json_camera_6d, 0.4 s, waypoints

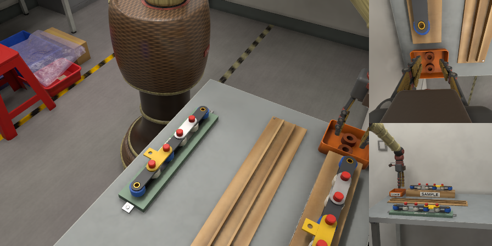R 442 27 825, 1 70 71, -84 -38 39, 52. Base. Camera 1481, -1 -70 -72
{"arm": {"position": [0.442, 0.027, 0.825], "rotation": [-0.543, 0.603, -0.584, -0.839, -0.379, 0.390], "gripper": 0.052}, "base": [0.000, 0.000, 0.000]}

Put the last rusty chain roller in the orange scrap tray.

{"arm": {"position": [0.417, -0.033, 0.801], "rotation": [-0.543, 0.604, -0.583, -0.839, -0.381, 0.387], "gripper": 0.052}, "base": [0.000, 0.000, 0.000]}
